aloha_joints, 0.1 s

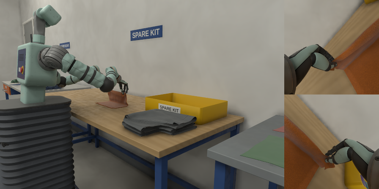R joints 58 26 -44 89 47 -96 85, 605 -64 110, 13 0 -99, 99 0 13, 0, tips 13 30 106, 21 42 106, 2 42 107. L joints 46 32 -29 98 49 -96 72, 595 160 114, 13 0 -99, -99 1 -13, 1, tips 13 -34 103, 14 -48 104, 4 -48 104. Torso joints 249. Base. Camera -288 -1369 349, 63 76 -16, 77 -63 0
[0.810, 0.561, -0.508, 1.718, 0.847, -1.677, 1.250, 0.01, 0.013, -0.034, 0.103, 0.014, -0.048, 0.104, 0.004, -0.048, 0.104, 1.020, 0.449, -0.767, 1.554, 0.826, -1.675, 1.485, 0.00, 0.013, 0.030, 0.106, 0.021, 0.042, 0.106, 0.002, 0.042, 0.107, 0.249, 0.000, 0.000, 0.000]

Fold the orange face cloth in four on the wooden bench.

[0.855, 0.545, -0.507, 1.630, 0.863, -1.660, 1.218, 0.00, 0.016, -0.056, 0.093, 0.016, -0.033, 0.097, 0.004, -0.042, 0.101, 1.057, 0.431, -0.761, 1.458, 0.838, -1.632, 1.438, 0.00, 0.014, 0.051, 0.098, 0.017, 0.032, 0.101, 0.004, 0.033, 0.102, 0.249, 0.000, 0.000, 0.000]
